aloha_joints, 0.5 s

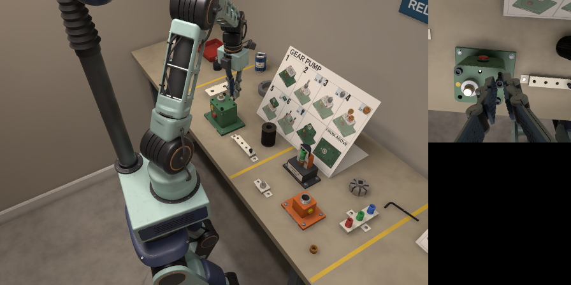R joints -26 22 22 106 -9 54 -156, 361 318 1019, -1 0 -100, 46 -89 -1, 12. Torso joints 383. Base. Camera -48 -648 1805, 22 67 -71, 93 -37 -6
[-0.450, 0.384, 0.380, 1.855, -0.164, 0.936, -2.722, 0.09, 0.383, 0.000, 0.000, 0.000]

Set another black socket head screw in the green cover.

[-0.452, 0.390, 0.378, 1.864, -0.168, 0.919, -2.715, 0.00, 0.383, 0.000, 0.000, 0.000]
